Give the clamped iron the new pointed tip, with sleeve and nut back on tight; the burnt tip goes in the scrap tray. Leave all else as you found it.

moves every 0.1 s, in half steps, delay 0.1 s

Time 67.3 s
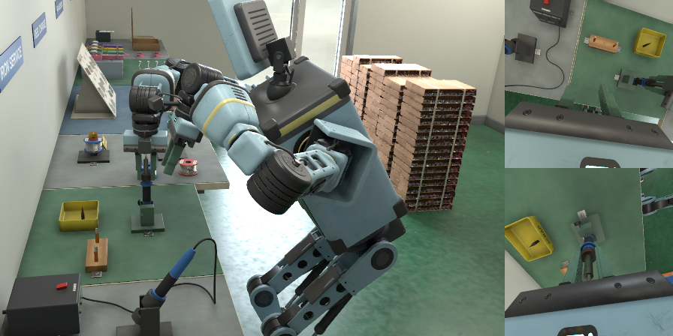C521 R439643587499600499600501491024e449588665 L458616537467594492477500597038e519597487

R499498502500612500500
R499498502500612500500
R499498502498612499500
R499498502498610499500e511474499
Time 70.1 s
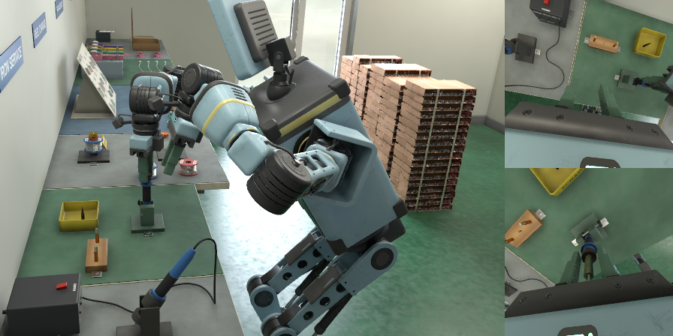C521 R439643587499600500495500600032e447595664 L458616537467594492477500597038e519597487

R500500500500390500500e499504498
R500500500500390500500
R500500500502390501500
R500502500502396501500
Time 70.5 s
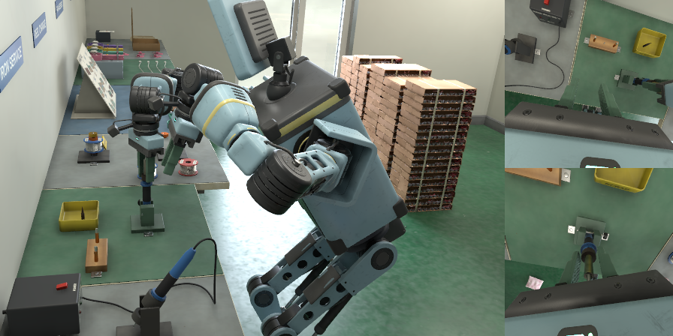C521 R439643587499600500422499563032e447597664 L458616537467594492477500597038e519597487

R500500500500436500500
R500500500500478500500
hold
R500500500500500500500
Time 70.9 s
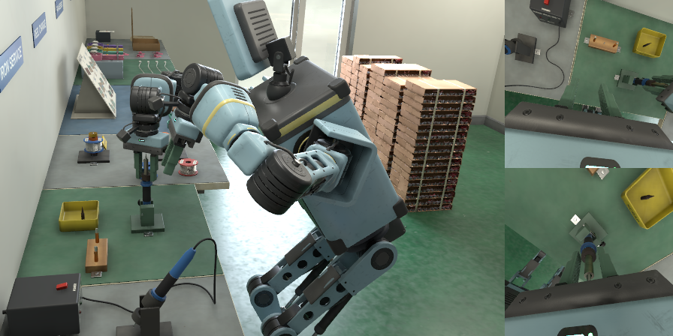C521 R439643587498600500404498529032e447598664 L458616537467594492477500597038e519597487

hold
R500500500500508500468
R500500500500546500500
R500500500500588500500
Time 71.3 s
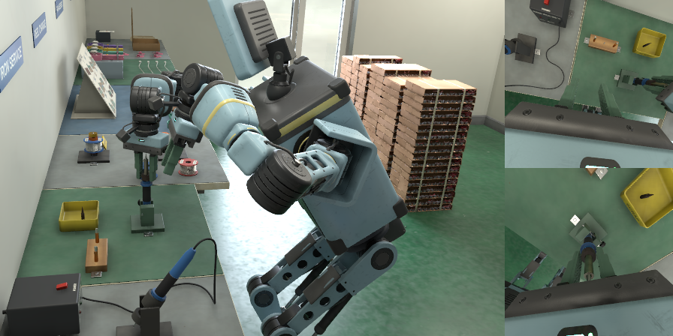C521 R439643587499600500409499542024e447598664 L458616537467594492477500597038e519597487

R500500500500608500500e503486503
R500500500498610499500
R500500500498610499500
R500500500500612500500
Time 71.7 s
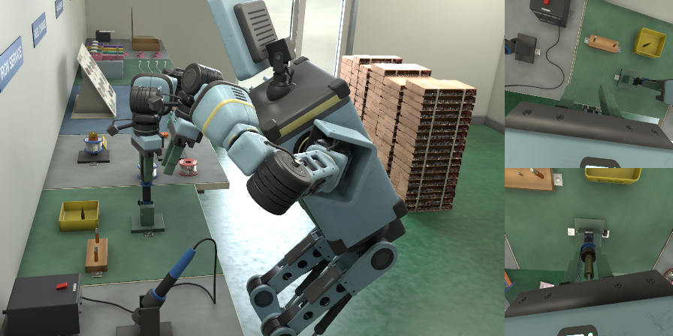C521 R439643587499600501478499598024e447596664 L458616537467594492477500597038e519597487

R500500500498612499500
R498500499498612499500
R498500499498612499500
R498500499498610501500e504480501
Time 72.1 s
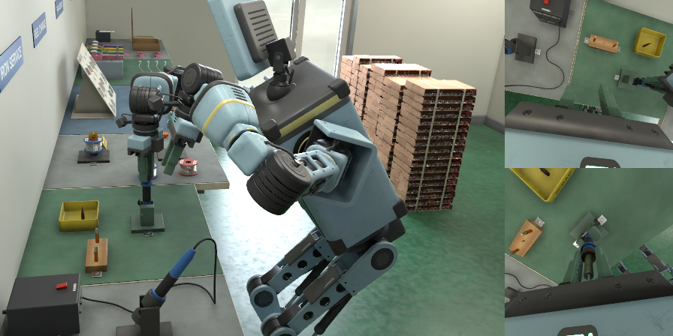C521 R439643587500600500549500587024e448594664 L458616537467594492477500597038e519597487

R498500499498612501500
R498500501498612501500
R498498501498612501500
R498498501498612499500
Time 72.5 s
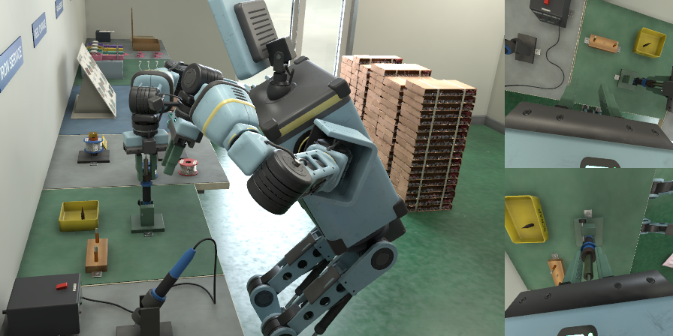C521 R439643587500600500597500522024e448590665 L458616537467594492477500597038e519597487

R498498499500612500500
R498498499500612500500
R498498501499610502500e508476500
R498498501498612501500
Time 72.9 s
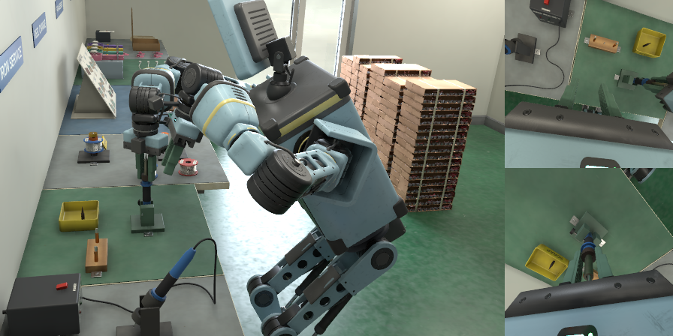C521 R439643587499600500582501443024e450587665 L458616537467594492477500597038e519597487

R498498501498612499500
R498498499498604499500
R498498499500576500500
R498498499500546500500
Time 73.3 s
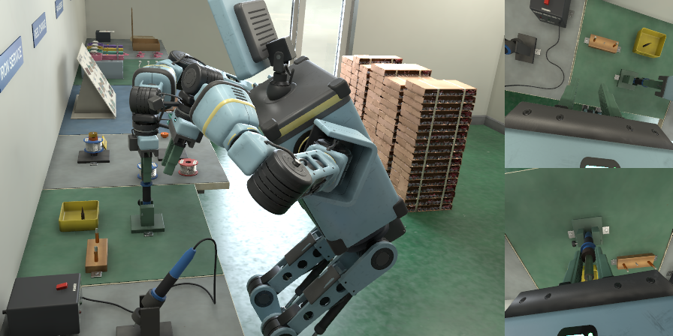C521 R439644587499600500520500402024e451583664 L458616537467594492477500597038e519597487

R498498499498530499500
R498498499498526499500
R498498499500524500500
R498498499498528499500
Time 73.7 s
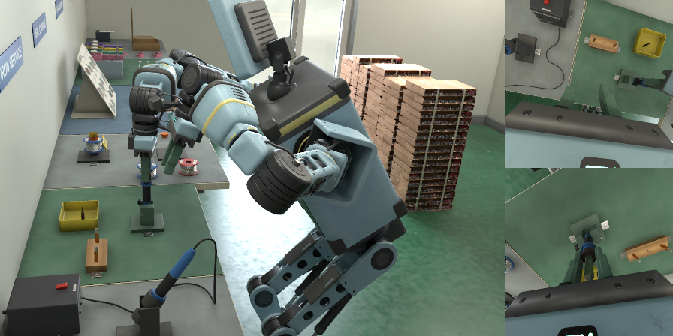C521 R439644587499600500502500400024e451582664 L458616537467594492477500597038e519597487

R498498499498548499500e508484502
R498498499498564501500
R498498499499556502500
R500500500500474500500
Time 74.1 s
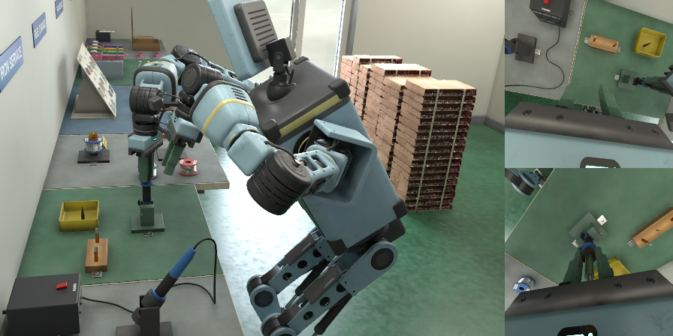C521 R439644587498600500468500405024e453579664 L458616537467594492477500597038e519597487

hold
hold
hold
hold
R500500500500524500500
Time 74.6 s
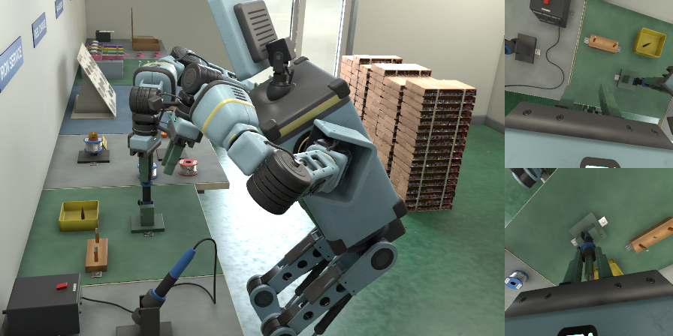C521 R439644587499600500485500401024e452581664 L458616537467594492477500597038e519597487

R500500500500548500500
R500500500500550500500
R500500500500540500500
R500500500498524499500
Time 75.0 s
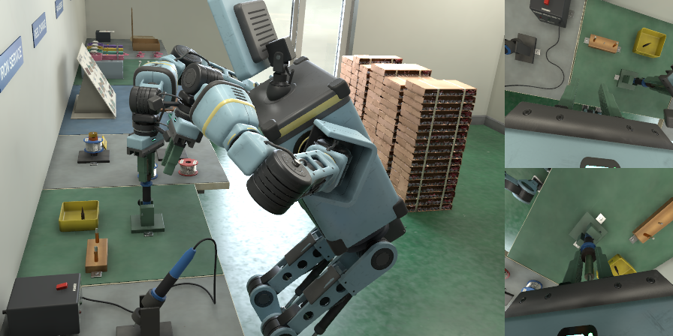C521 R439644587498600500458500409024e453579663 L458616537467594492477500597038e519597487

hold
hold
R500500500500502500512
hold
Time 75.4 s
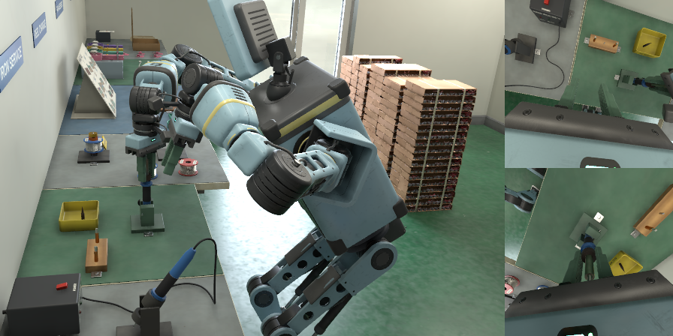C521 R439644587499600500452499412027e453579664 L458616537467594492477500597038e519597487

hold
hold
R500496500
R500474500500494500500
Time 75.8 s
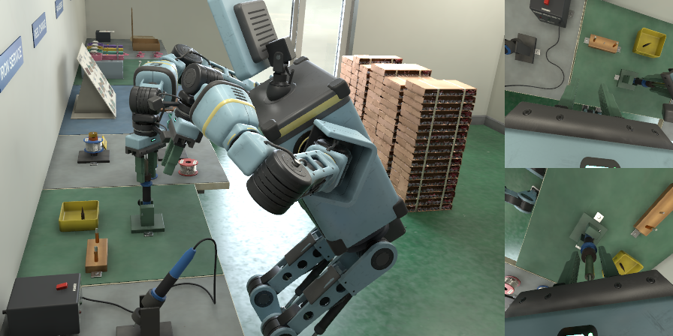C521 R439643587499600500452499412036e453579664 L458616537467594492477500597038e519597487

R500446500500486500503
R500420500500478500500
R501406502500474500504
R501410517499472504500
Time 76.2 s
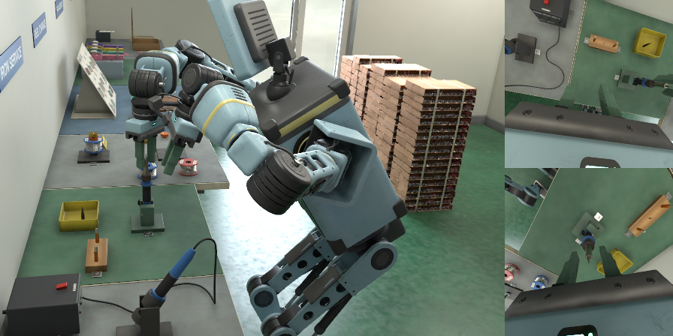C521 R439628587499600500465499406042e456574664 L458616537467594492477500597038e519597487

R500424537496472507505
R500456566494476513500
R500484589493482519506e487500613
R498496601492484523500e481526628
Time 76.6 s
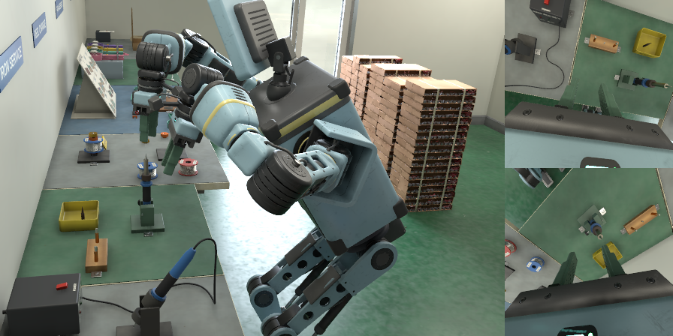C521 R439617601489599495483493402053e456570681 L458616537467594492477500597038e519597487

R496498601490484522505e491528626
R499500599490484520500e501532621
R501498594493484519500e508538612
R500498575494486515500e513532587
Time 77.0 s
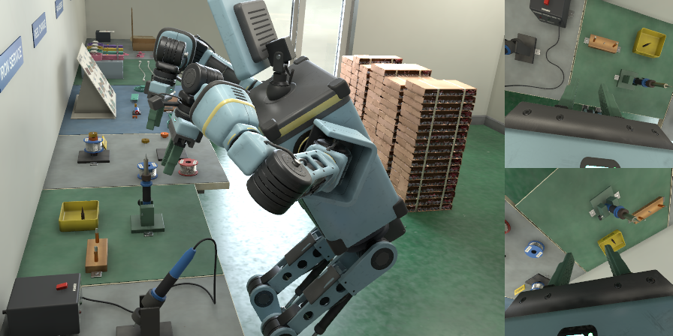C521 R438616622474595485497483401058e455577707 L458616537467594492477500597038e519597487

R500498552495490511500
R501500527498496506500
R500500508501500502503
hold
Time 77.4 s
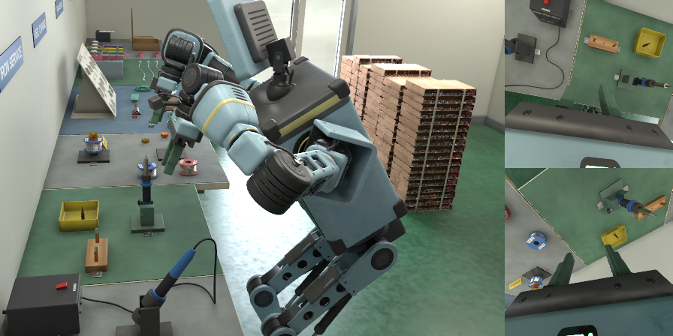C521 R438616629469593482502481402061e457580716 L458616537467594492477500597038e519597487

hold
hold
hold
hold
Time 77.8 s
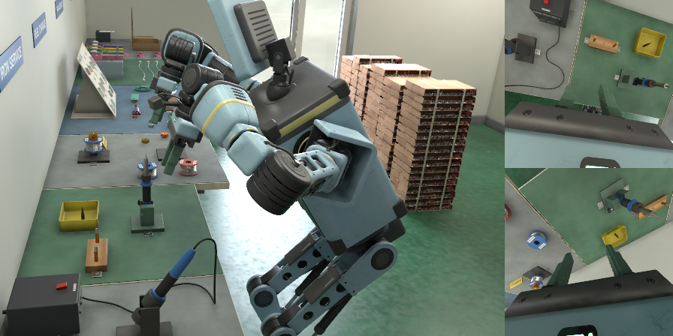C521 R438616629470593482502481402061e457580716 L458616537467594492477500597038e519597487

hold
hold
hold
hold
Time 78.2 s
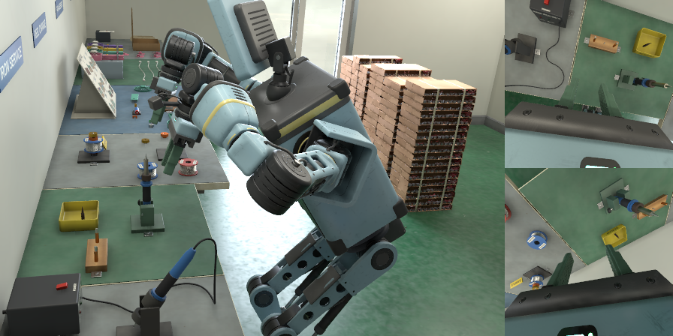C521 R438616629470594482502481402061e457580716 L458616537467594492477500597038e519597487

done
